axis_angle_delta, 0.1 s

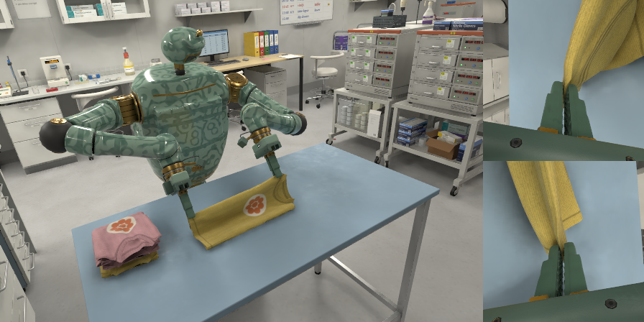R 547 -193 77, 58 1 -82, 82 -7 58, 5. L 568 110 117, 58 1 -82, -81 6 -58, 4. Base. Camera 1301 -435 606, -79 45 -43, 52 85 -7

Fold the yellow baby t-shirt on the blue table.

right position: -0.4 0.1 -0.4; rotation: -0.97 0.26 0.02 0.7; gripper: 0.7
left position: -0.5 0.1 -0.7; rotation: 0.37 0.93 0.07 0.1; gripper: 0.7
base: 0.0 0.0 0.0
